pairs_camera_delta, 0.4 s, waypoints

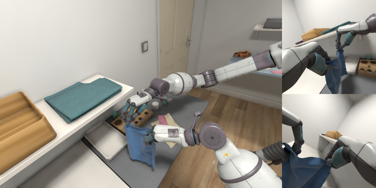R -63 133 652, -46 88 13, -65 -24 -72, 0, tips 20 50 153, 30 61 155, 6 59 154. L 48 207 599, -42 52 74, 90 29 31, 0, tips 22 -53 151, 30 -69 154, 6 -65 152. Base. Camera 755, -9 -82 -57

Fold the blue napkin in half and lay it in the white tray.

R: position x=-11 y=+9 z=+5 rotation rx=-2.3 ry=-0.3 rz=+4.1 thumb thumb_x=+3 thumb_y=+18 thumb_z=-7 index index_x=-1 index_y=-12 index_z=-5 middle middle_x=+0 middle_y=-4 middle_z=-2 | L: position x=-9 y=+3 z=-2 rotation rx=-8.0 ry=-10.7 rz=-1.5 thumb thumb_x=+1 thumb_y=-9 thumb_z=-3 index index_x=-1 index_y=+9 index_z=-3 middle middle_x=+0 middle_y=+1 middle_z=+0 | base forward=+0 left=+0 turn_left=+0.0
